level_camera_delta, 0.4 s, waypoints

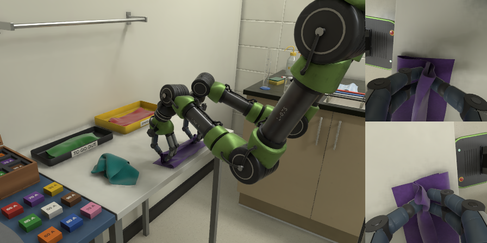R 61 523 1130, 14 98 -10, 76 -17 -63, 3, tips 0 -10 143, 12 10 145, -12 10 145. L -49 523 976, 14 99 -10, -86 17 49, 3, tips 0 10 143, 12 -10 145, -12 -10 145. Base. Camera 549, 1 37 93, 100 -2 0

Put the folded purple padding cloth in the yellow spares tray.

R491501507500500500522t500488502i500512501m500511501 L490500507501500500522t500513502i500488501m500489502 B500499500
